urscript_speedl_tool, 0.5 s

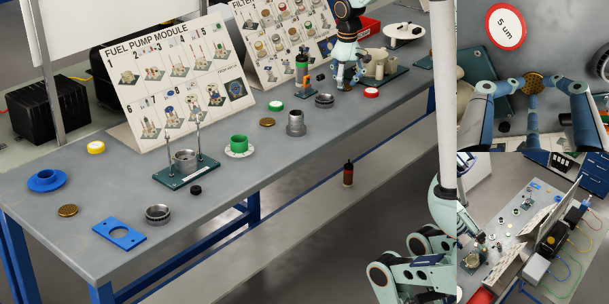R 323 892 1883, -1 100 1, -100 -1 -6, 32, tips 0 -23 144, 22 13 145, -20 11 144. Base. Camera 910, -3 51 86, 100 5 0

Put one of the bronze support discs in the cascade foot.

speedl(in_tool([0.004, 0.001, -0.128, 0.00, 0.00, -0.02]), a=5)
rq_move(225)
set_thumb([0.000, 0.007, -0.004])
set_index([-0.010, -0.006, -0.009])
set_middle([0.009, -0.005, -0.009])
set_base([0.000, 0.000, 0.000])
